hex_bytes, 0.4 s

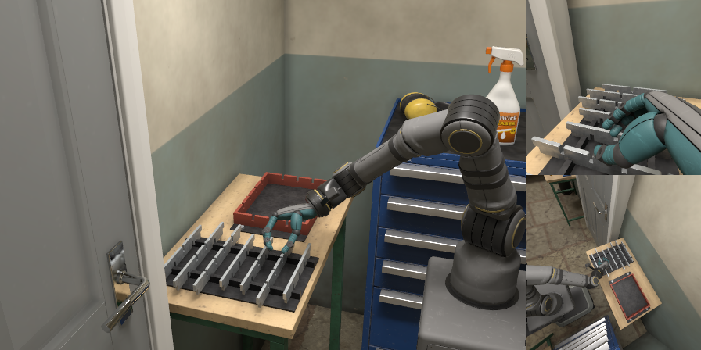R 17 651 1011, -33 68 -65, -92 -6 40, 21, tips 13 22 105, 20 56 105, 5 56 105. Base. Camera 731, -1 43 90, 100 2 0

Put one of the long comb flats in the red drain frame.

7B27EC843800800800CE58008288018007FF801800801800800800800
